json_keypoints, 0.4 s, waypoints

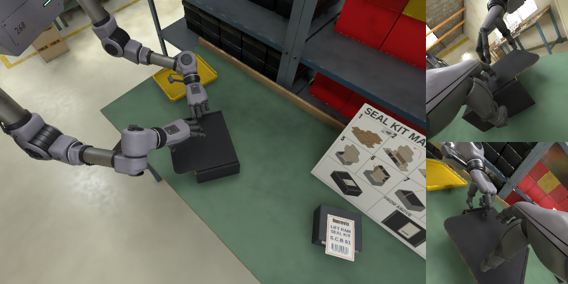R 484 -93 123, 14 20 -97, 55 80 24, 96, tips 15 -10 123, 26 104 125, 5 104 125, -16 104 122, -39 101 104. L 487 33 73, 19 -36 -91, -43 81 -41, 40, tips 16 -10 115, 24 -87 118, 5 -43 74, -11 -40 66, -27 -38 59. Base. Camera 739 -502 841, -18 49 -85, 97 25 -6
{"right": {"points": [467.5, -116.3, 239.9, 452.0, -138.8, 109.4, 516.0, -46.2, 137.4], "thumb": [14.7, -10.4, 123.5], "index": [25.7, 103.7, 124.9], "middle": [5.0, 104.3, 125.2], "ring": [-15.9, 104.0, 122.0], "little": [-39.5, 101.0, 103.8]}, "left": {"points": [464.6, 76.5, 182.6, 474.4, 57.2, 60.8, 500.1, 9.1, 85.2], "thumb": [15.5, -10.3, 115.1], "index": [24.3, -86.6, 118.2], "middle": [5.0, -43.3, 74.2], "ring": [-11.3, -40.0, 65.8], "little": [-27.1, -37.7, 59.2]}, "base": [0.0, 0.0, 0.000]}

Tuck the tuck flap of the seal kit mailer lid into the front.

{"right": {"points": [468.4, -115.8, 239.9, 453.0, -138.3, 109.4, 516.9, -45.7, 137.5], "thumb": [14.8, -10.5, 123.4], "index": [26.2, 104.3, 124.6], "middle": [5.0, 104.4, 125.2], "ring": [-16.0, 103.5, 121.9], "little": [-39.3, 101.2, 104.0]}, "left": {"points": [465.1, 76.0, 181.3, 476.1, 56.5, 60.0, 500.9, 9.7, 83.6], "thumb": [15.7, -9.9, 115.3], "index": [24.3, -82.1, 117.0], "middle": [5.0, -43.3, 74.3], "ring": [-11.5, -40.3, 65.5], "little": [-27.4, -37.6, 59.3]}, "base": [-0.1, 0.0, 0.000]}
